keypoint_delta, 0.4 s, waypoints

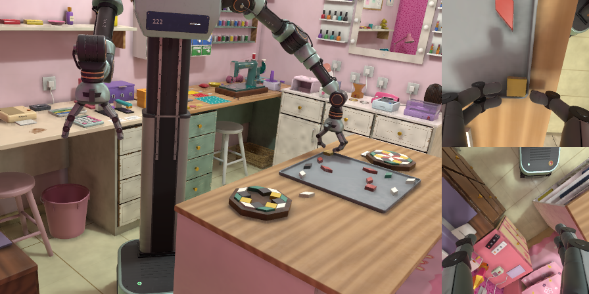R -327 387 1138, 0 100 0, 97 0 23, 126, tips 0 -75 146, 12 74 147, -12 74 147. L 536 600 1789, 0 100 -1, -75 0 66, 40, tips 0 30 129, 12 -28 131, -12 -28 130. Base. Camera 629, 3 33 94, 100 -8 0

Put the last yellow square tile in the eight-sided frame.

R500500500500500499500500499t500500500i500500500m500500500 L499512499497501503503501497t500500500i500500500m500500500
